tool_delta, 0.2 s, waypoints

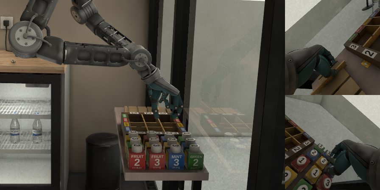R 94 416 1543, 0 100 0, 96 0 26, 42, tips 15 18 124, 24 75 125, 6 76 125, -10 40 66. L 86 498 2102, 1 100 1, -98 1 20, 20, tips 15 -29 124, 23 -64 125, 6 -65 125, -10 -40 66. Base. Camera 582, 1 22 97, 100 -4 0

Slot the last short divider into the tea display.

R500500500500500500501t500501500i500500500m500500500r500500500 L468504502499500483500t500501500m500500500r500499499 B500500500
